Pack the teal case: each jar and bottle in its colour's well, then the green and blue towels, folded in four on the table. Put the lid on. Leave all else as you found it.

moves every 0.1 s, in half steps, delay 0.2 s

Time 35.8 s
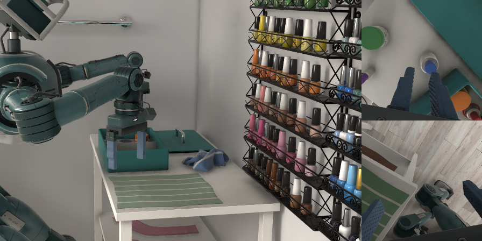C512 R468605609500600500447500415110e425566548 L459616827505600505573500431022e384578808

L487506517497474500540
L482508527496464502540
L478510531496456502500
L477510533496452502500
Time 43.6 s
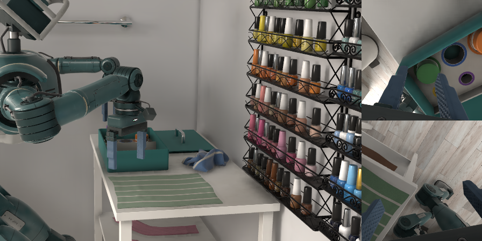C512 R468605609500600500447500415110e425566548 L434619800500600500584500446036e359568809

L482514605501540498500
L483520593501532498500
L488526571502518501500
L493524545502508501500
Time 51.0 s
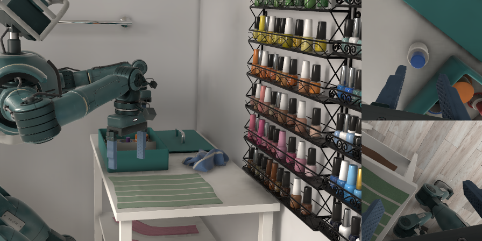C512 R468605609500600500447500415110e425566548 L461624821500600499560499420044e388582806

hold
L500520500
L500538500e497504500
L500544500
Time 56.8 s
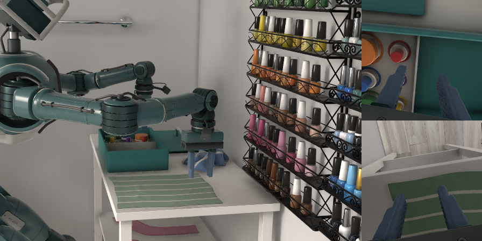C512 R519623641498600500404498473044e465570586 L470620769500600499504499400044e402584801

R536540523500504497500 L545506442501550498500
R517524511 L547504443500550497500
L547504443498550499500
L547502443500550500500
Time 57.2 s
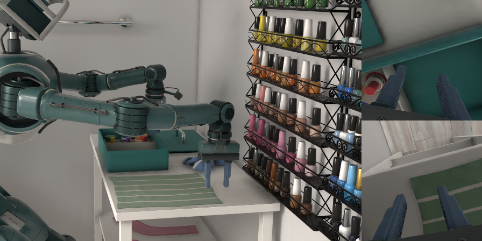C512 R529633648498600500402498481044e471574601 L480621756500600499466499406044e415583794

L545502442500550500500
L547500440500550500500
L548500441500550497500
L548500441500550497500
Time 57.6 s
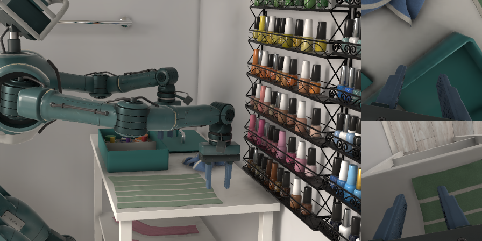C512 R530633648499600500402499480044e471575601 L489622745499600499437499423044e427582784

L547500443500550500500
L551506438500550500500
L554514433498546499500
L555530432500536497500
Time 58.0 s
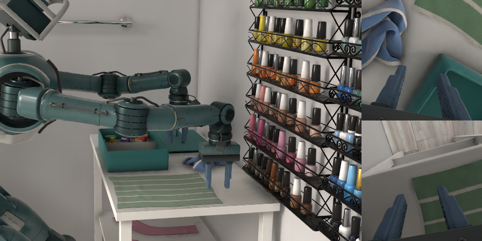C512 R530633648499600500402499480044e471575601 L501622730498600499410498456044e437580771

L554542433501526498500
L544544446501514498500
L532536462
L518522481498500499500
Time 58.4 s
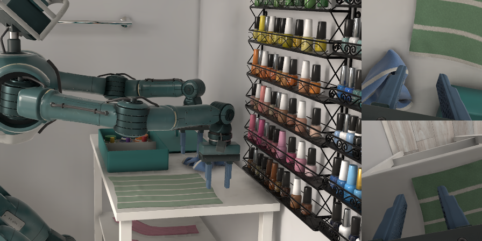C512 R530633648499600500402499480044e471575601 L513629715498600500402498480044e445579751

hold
hold
hold
R501520498 L500520500
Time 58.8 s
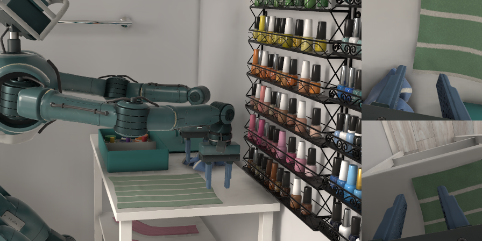C512 R530633648499600500402499480044e471575601 L516633712498600499402498481044e447579741

R501540498 L500540497
R500546500 L499546494
R500542500 L498542496
R500534500 L498534499
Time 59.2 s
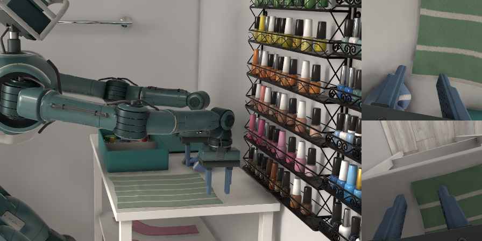C512 R530639648499600500402499480044e471577602 L515639711499600499402498481044e447581741

R500526500 L500526500
R501514498 L500514500
hold
hold
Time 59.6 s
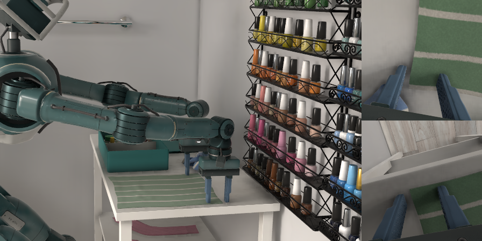C512 R530644648499600500402499480045e471580603 L515645711499600499402499481044e446585739

R496510499500500500489 L496504499500500500489
R490508497500500500478 L491504498500500500478e498500519
R490508497 L490504497
R490508497498500499490 L488504499500500500468
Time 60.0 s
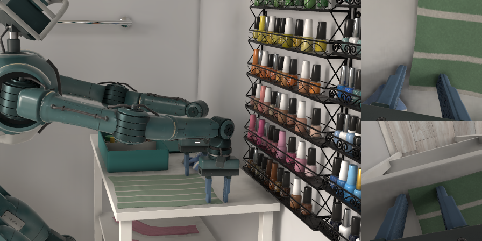C512 R529644647498600500402498480036e471580603 L514645711499600499402499481043e446585740

R490508497498500499490 L488504499
R488508496500500500490 L488504499500500500461
R488508496500500500493 L490506500
R488508496500500500495 L491506498
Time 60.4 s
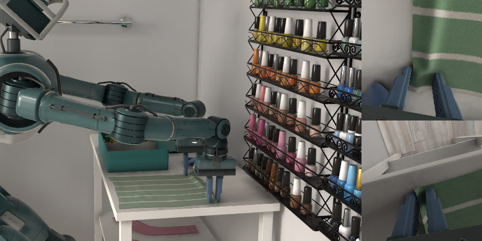C512 R527644647499600499402499480013e470579600 L512645710499600499402499481031e445586744

R492506497 L494504501
hold
hold
R488480496 L490476500500498500500
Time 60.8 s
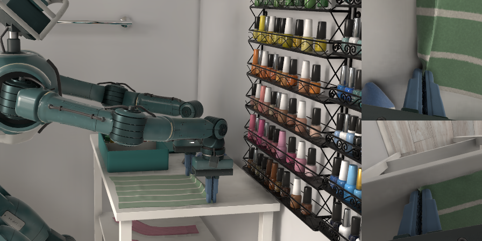C512 R525644647499600500402499480004e469579598 L510645710499600499402499481003e445586746

R478452493500498500500 L480448497
R466428491 L465428493501498498500
R452424490501498498500 L450426489
R437430487 L437432487500498500500
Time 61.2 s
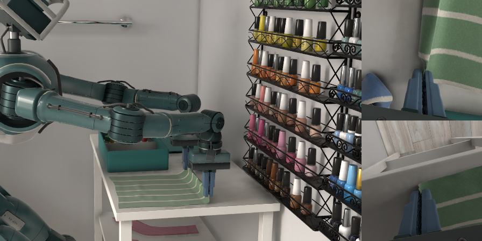C512 R522637646500600500402500479003e469577595 L507638709500600499402500480003e444585750

R428442482 L428442485e487488543
R419454480 L418456482e488488539
R413468481 L413468481e487478540
R411484481500500500500 L411484481500500500500e486482537
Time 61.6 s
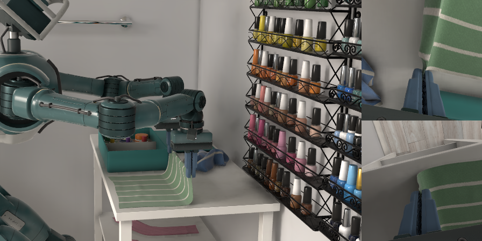C512 R508623643501600500402501479003e464571583 L493624706501600499402501479003e442582759

R411500481501500496500 L411500481502500497500
R416516481502500491500 L415520482503500492500
R425530482504500488500 L425532482503500487500
R433540486504500485500 L434540484504500485500
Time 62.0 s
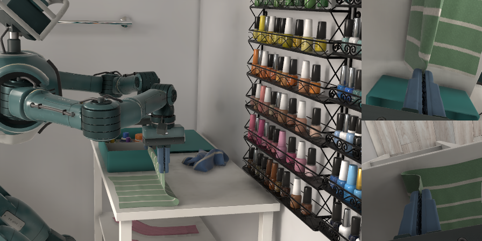C512 R491620639503600500402503478003e456570571 L476621703503600500402503479003e439580768

R441544487504500485500 L441544487504500485500
R453544489503500490500 L452546490501498488500
R462542491503500492500 L462544491502498491500
R468540493502500494500 L468540493502500494500
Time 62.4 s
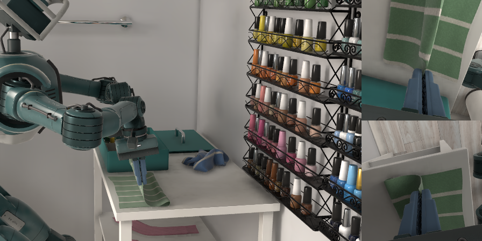C512 R475629635515599503404516479003e447573562 L460630699516599503403516479003e436585771

R474534495502500494500 L474534495502502494500
R482520497 L484522498
R493506499
hold
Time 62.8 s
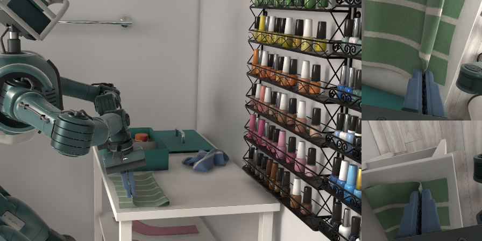C512 R468637634520598505404520479003e442576558 L454638698520598504404521480003e434591770

hold
hold
R501500498500500500515 L500500500500500500515
hold
hold
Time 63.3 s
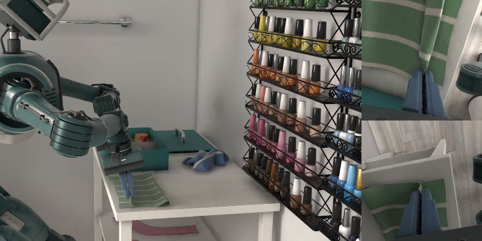C512 R468637634520598505404520479003e442576558 L453638698520598504404521480003e434591770

hold
R497502500 L498502499
R482512497499500502500 L484510495
R463520492497500508500 L466520491500500503500
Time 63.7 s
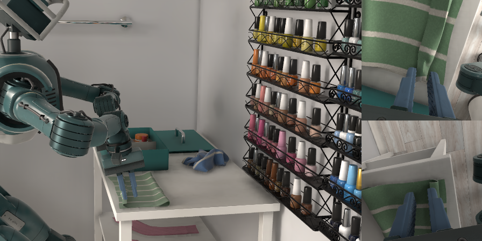C512 R468637634520598505404521479018e442576558 L453638698520598504404521480018e434591770

R446518488495500519500 L450518489498500509500
R440504486494500528500 L443504489497500513500
R459464488495500526500e500478497 L456472491494500521500e506486499
R483428489497496518500 L477444490495504526540e518454499
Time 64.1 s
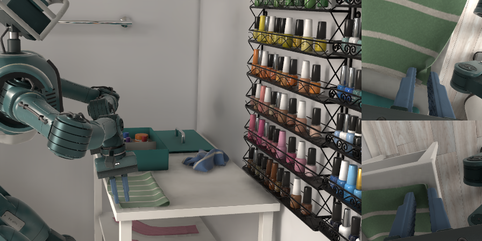C512 R461641632513599503403513479018e441577557 L447641696517598503404518480018e433594769

R506422479498480509500 L508450483497520520540e523452490
R520430465499466504500 L528470471499538512539
R525444458499456502500 L533488470499548504500
R526454457498452499500 L531498473499550502500
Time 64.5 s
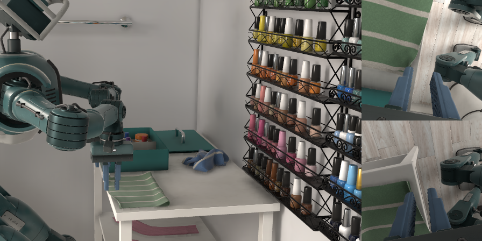C512 R456629629499600500404499472018e439571556 L442633694502600500401502486030e436588768

R525458458500450500500 L528500476500550500500
R525456458500448500500 L527500475500550500500
R525456458501448498500 L527500475498550499500
R526454457501452498500 L527500478498550499500
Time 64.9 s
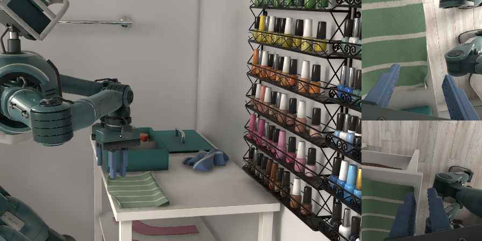C512 R461617620499600500419499441018e431568551 L448632687500600500403500523060e440585762

R523456460500466500500 L526500477501550498500
R520462468500480500500 L527500475501548498500
R510478480 L527500475498548499500
L526500477498550499500
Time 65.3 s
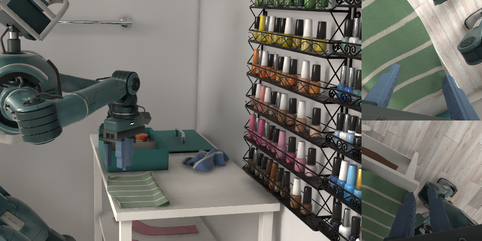C512 R466607611500600500443500418018e426566548 L454632682500600500418500558060e443583756

L527500478500550500500
L528500476500550500500
L527500475498550499500
L527500475498546499500
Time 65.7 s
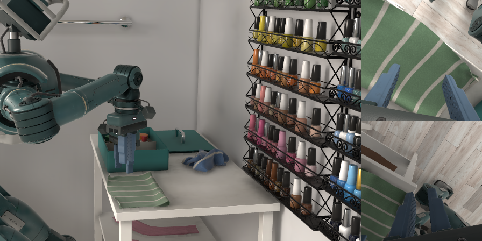C512 R467604608500600501447500416018e425566548 L460632677500600500445500584060e445581751

L532500472500534500500
L534500469500520500500
L520500480498508499500
hold
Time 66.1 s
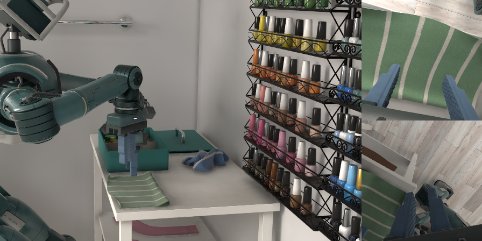C512 R467604608500600500446500416018e425566548 L466632671500600500476500597060e447580744

hold
hold
L498522499
L495542496e498514496
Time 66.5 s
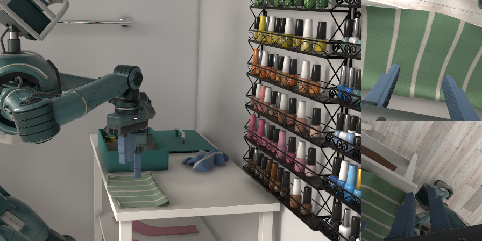C512 R467604608500600500446500416018e425566548 L469632669500600499479501598060e447580741

L495548496
L494544498
L496536499
L500528500
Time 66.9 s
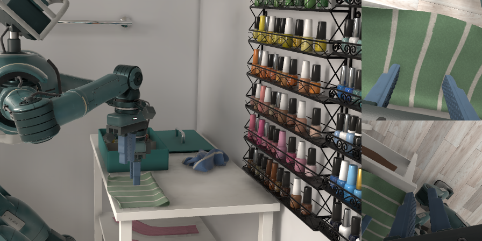C512 R467604608500600500446500416018e425566548 L468638668500600499479501598060e447582741

L500516500
hold
hold
L500504500500500500490
